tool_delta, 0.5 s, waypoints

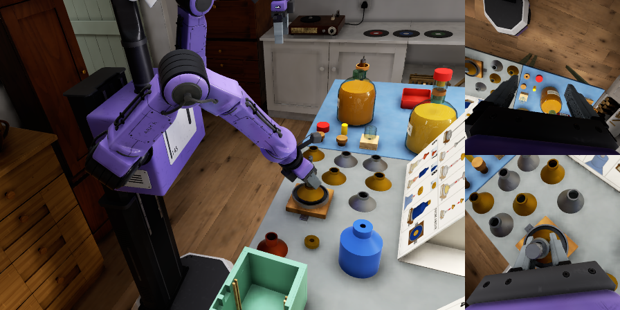R 161 685 854, 47 84 27, 51 0 -86, 30. L 135 384 1314, 0 100 0, 29 0 96, 94. Base. Camera 768, -6 55 83, 99 11 0

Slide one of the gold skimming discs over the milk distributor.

R497499504500500500490 L500500500 B500500500
